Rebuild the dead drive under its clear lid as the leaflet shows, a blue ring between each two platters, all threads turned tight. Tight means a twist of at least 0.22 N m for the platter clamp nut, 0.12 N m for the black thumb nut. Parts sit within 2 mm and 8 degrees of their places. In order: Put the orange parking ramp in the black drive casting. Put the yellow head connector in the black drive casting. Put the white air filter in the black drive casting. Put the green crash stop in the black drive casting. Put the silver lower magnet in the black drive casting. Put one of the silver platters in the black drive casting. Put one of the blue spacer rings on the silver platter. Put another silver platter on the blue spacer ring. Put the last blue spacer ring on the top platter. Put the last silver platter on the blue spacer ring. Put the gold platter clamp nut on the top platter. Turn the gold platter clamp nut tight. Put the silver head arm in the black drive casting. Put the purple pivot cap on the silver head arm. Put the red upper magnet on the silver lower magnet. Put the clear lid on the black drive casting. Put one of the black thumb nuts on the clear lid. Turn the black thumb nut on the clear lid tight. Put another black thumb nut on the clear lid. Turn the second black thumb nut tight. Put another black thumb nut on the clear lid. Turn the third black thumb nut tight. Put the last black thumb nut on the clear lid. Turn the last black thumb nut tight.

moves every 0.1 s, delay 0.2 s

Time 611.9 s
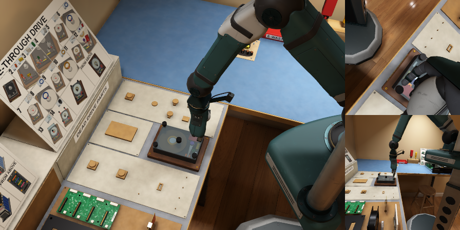C552 R521768447511580559485560422048t515504624i516590626m507544574e551629421

R498499499500440500500
R499500499500444500500
R499500499500464500500
R500500500500486500500
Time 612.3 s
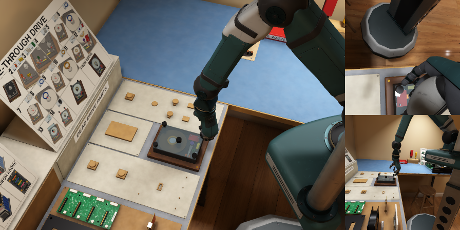C552 R519768446463580548549560437048t515504624i516590626m507544574e553628421

hold
R500500500500500500500
R499500501
R496500503
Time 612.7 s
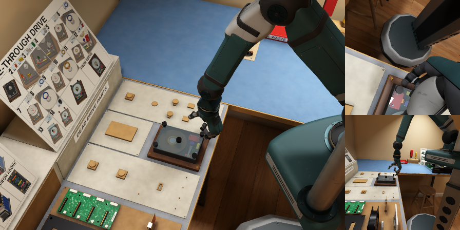C552 R518768446453580538561560449048t515504624i516590626m507544574e553627421

R494500506500504500500
R498500506500524500500
R502500505500545500500
R504500504500557500500i500497500
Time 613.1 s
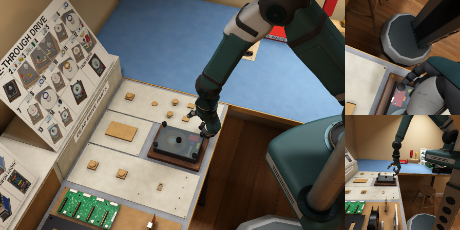C552 R517768448459580544555560442050t515504624i515593625m507544574e552628422

R504500503500560500500i499496500
R504500502500561500500
R505500500501561501500i498495500
R505500499501561501500i499494500
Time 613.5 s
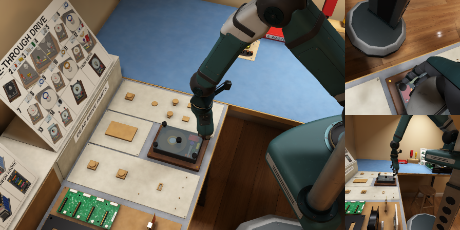C552 R521768449504580560496560420050t515504624i516593625m507544574e551630422

R505500498500560500500
R504500497500560500500i499493501
R504500497500560500500
R503500496500561500500i499492501
